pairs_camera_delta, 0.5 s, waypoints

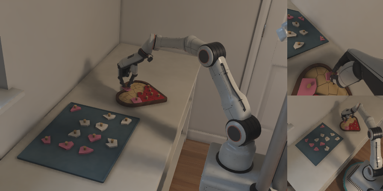R -98 -66 1907, -8 87 49, -100 -9 -1, 0, tips 21 51 177, 23 82 178, 9 63 92, -14 60 82, -31 59 74. Base. Camera 1775, 7 -86 -50

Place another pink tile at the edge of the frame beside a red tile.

position x=+71 y=-45 z=+90 rotation rx=+0.0 ry=-3.6 rz=-2.4 grip=-1 thumb thumb_x=+1 thumb_y=+7 thumb_z=-2 index index_x=+1 index_y=-5 index_z=-2 middle middle_x=+0 middle_y=+0 middle_z=+0 ring ring_x=-1 ring_y=+0 ring_z=-1 little little_x=+1 little_y=+0 little_z=+1 | base forward=+0 left=+0 turn_left=+0.0
